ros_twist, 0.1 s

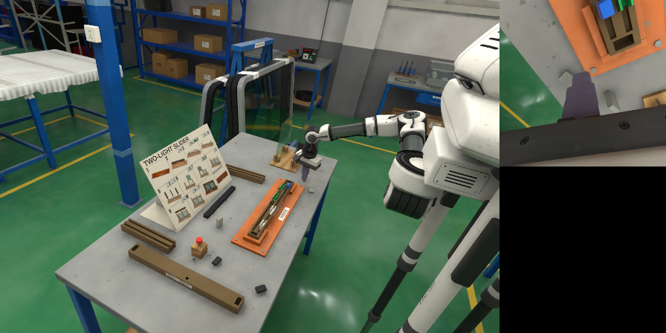R 593 -359 91, -1 -7 -100, 98 -19 1, 0. Base. Camera 387 760 804, 34 -78 -53, -89 -45 9

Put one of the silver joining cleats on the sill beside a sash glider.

twist: {linear: {x: -0.034, y: -0.016, z: 0.006}, angular: {x: -0.49, y: 0.08, z: 0.35}}
gripper: {position: 0.001}
cmd_vel: {linear: {x: 0.000, y: 0.000}, angular: {z: 0.00}}
